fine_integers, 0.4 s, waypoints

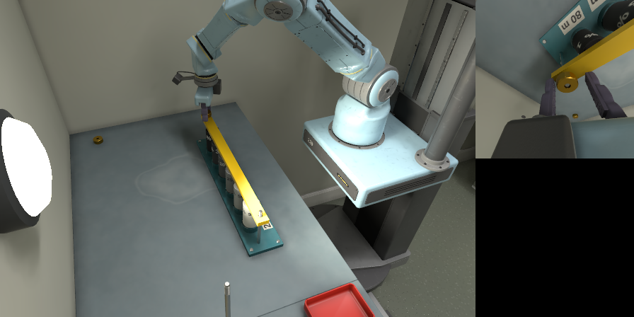R 466 -207 130, 0 1 -100, 44 90 1, 43. Camera 710 698 736, -27 -71 -65, -94 35 0
46553,-20695,13029,7067,30589,193,4328

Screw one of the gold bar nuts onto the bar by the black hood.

48219,-21027,13121,-6763,30713,149,4329
